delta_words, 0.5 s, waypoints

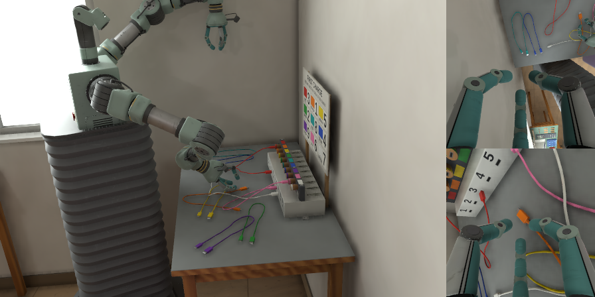R -16 858 1655, 71 64 29, -60 76 -24, 30, tips 0 -23 147, 20 12 146, -20 12 146. L -46 374 2043, 0 100 0, 37 0 -93, 30, tips 0 23 147, 20 -11 147, -20 -11 147. Camera 902, -3 39 92, 100 7 0

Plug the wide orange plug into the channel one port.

R right 33 down 33 away 10 cw 1 close 8t500505500i497498500m504498500 L right 1 open 1t500500500i501500500m500500500
